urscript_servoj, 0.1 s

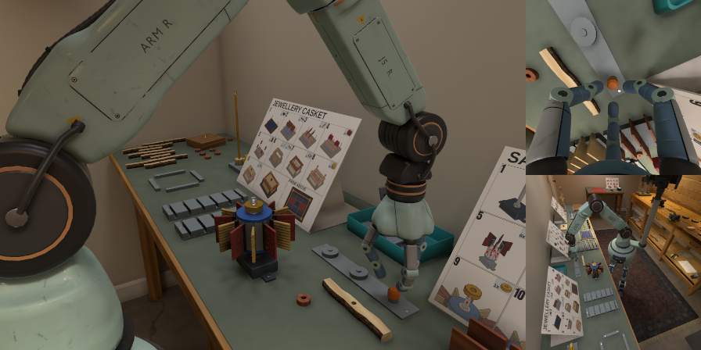R joints 59 37 105 12 35 46, 236 -427 60, 0 0 -100, -41 -91 0, 34, tips 0 -25 147, 22 12 146, -21 12 147. Torso joints 274. Base. Camera -334 -258 455, 93 9 -34, 9 -100 -3
servoj([1.0215, 0.6468, 1.8248, 0.2064, 0.6049, 0.8019])
rq_move(194)
set_thumb([0.000, -0.025, 0.147])
set_index([0.022, 0.012, 0.146])
set_middle([-0.021, 0.012, 0.147])
set_torso([0.274])
set_base([0.000, 0.000, 0.0000])

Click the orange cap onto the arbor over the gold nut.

servoj([1.0202, 0.6574, 1.8237, 0.2087, 0.5955, 0.8002])
set_middle([-0.022, 0.012, 0.147])
